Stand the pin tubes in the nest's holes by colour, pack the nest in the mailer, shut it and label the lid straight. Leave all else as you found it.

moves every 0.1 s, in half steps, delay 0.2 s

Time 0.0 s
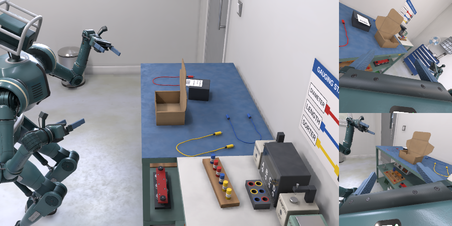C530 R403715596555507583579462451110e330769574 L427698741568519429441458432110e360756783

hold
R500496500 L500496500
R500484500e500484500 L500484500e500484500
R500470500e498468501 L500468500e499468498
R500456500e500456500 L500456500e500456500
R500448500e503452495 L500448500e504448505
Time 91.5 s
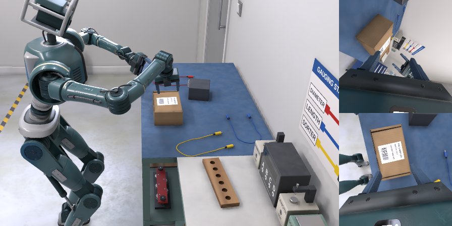C530 R503706651510590542599486507080e455675568 L483711705571525434534406502080e386692789

hold
hold
hold
hold
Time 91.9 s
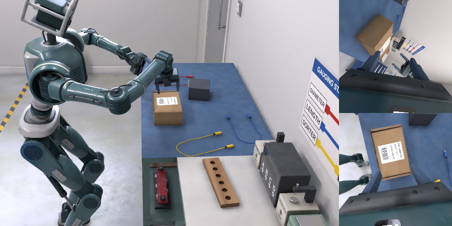C530 R503706651510590542599486507080e455675568 L483711705571525434534406502080e386692789

hold
hold
hold
hold
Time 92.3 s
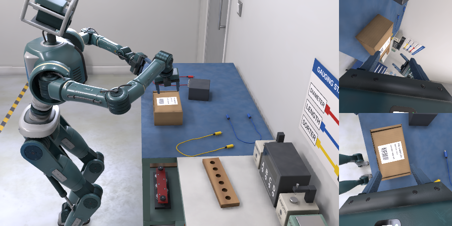C530 R503706651510590542599486507080e455675568 L483711705571525434534406502080e386692789

done
